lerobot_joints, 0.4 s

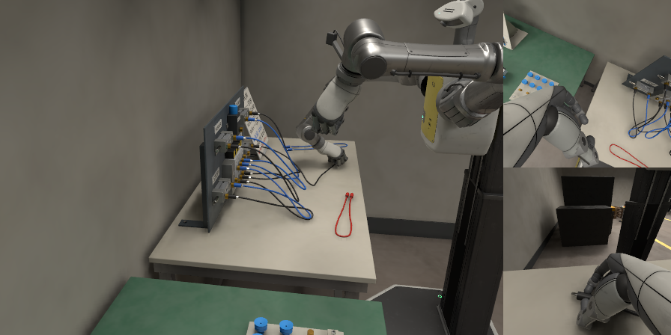R joints 69 58 -116 77 -69 85 57, 405 -435 2, -20 -52 -83, -93 37 -1, 1, tips 18 38 121, 20 62 123, 7 47 74, -11 44 65. L joints 43 117 -44 87 -46 80 -133, 458 503 463, -12 -74 -66, -60 -48 64, 12, tips 16 -31 122, 18 -71 124, 7 -47 80, -11 -43 71. Torso joints 743. Base. Camera 471 1555 759, 16 -91 -37, -99 -17 0
{"right_j1.pos": 68.8, "right_j2.pos": 58.1, "right_j3.pos": -115.8, "right_j4.pos": 76.6, "right_j5.pos": -69.0, "right_j6.pos": 85.2, "right_j7.pos": 56.7, "right_grip.pos": 1, "right_thumb_x.pos": 17.7, "right_thumb_y.pos": 37.7, "right_thumb_z.pos": 120.8, "right_index_x.pos": 20.0, "right_index_y.pos": 62.3, "right_index_z.pos": 122.6, "right_middle_x.pos": 7.0, "right_middle_y.pos": 47.0, "right_middle_z.pos": 73.7, "right_ring_x.pos": -10.7, "right_ring_y.pos": 43.6, "right_ring_z.pos": 65.5, "left_j1.pos": 42.7, "left_j2.pos": 116.9, "left_j3.pos": -43.9, "left_j4.pos": 87.2, "left_j5.pos": -45.8, "left_j6.pos": 79.9, "left_j7.pos": -133.1, "left_grip.pos": 11, "left_thumb_x.pos": 16.4, "left_thumb_y.pos": -30.8, "left_thumb_z.pos": 122.2, "left_index_x.pos": 17.7, "left_index_y.pos": -70.6, "left_index_z.pos": 123.8, "left_middle_x.pos": 6.6, "left_middle_y.pos": -46.6, "left_middle_z.pos": 79.8, "left_ring_x.pos": -10.7, "left_ring_y.pos": -43.4, "left_ring_z.pos": 71.2, "t1.pos": 743.5, "forward.pos": 0.0, "left.pos": 0.0, "turn_left.pos": 0.0}

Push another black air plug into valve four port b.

{"right_j1.pos": 69.0, "right_j2.pos": 58.4, "right_j3.pos": -115.9, "right_j4.pos": 77.2, "right_j5.pos": -69.1, "right_j6.pos": 85.3, "right_j7.pos": 56.9, "right_grip.pos": 0, "right_thumb_x.pos": 20.7, "right_thumb_y.pos": 64.0, "right_thumb_z.pos": 109.3, "right_index_x.pos": 24.6, "right_index_y.pos": 37.6, "right_index_z.pos": 107.0, "right_middle_x.pos": 7.0, "right_middle_y.pos": 47.6, "right_middle_z.pos": 69.2, "right_ring_x.pos": -10.7, "right_ring_y.pos": 45.1, "right_ring_z.pos": 61.5, "left_j1.pos": 42.7, "left_j2.pos": 116.9, "left_j3.pos": -43.9, "left_j4.pos": 87.3, "left_j5.pos": -45.8, "left_j6.pos": 79.9, "left_j7.pos": -133.1, "left_grip.pos": 11, "left_thumb_x.pos": 16.7, "left_thumb_y.pos": -30.8, "left_thumb_z.pos": 122.3, "left_index_x.pos": 17.5, "left_index_y.pos": -70.2, "left_index_z.pos": 123.7, "left_middle_x.pos": 6.2, "left_middle_y.pos": -47.1, "left_middle_z.pos": 79.4, "left_ring_x.pos": -10.7, "left_ring_y.pos": -43.4, "left_ring_z.pos": 71.3, "t1.pos": 743.4, "forward.pos": 0.1, "left.pos": 0.0, "turn_left.pos": 0.0}
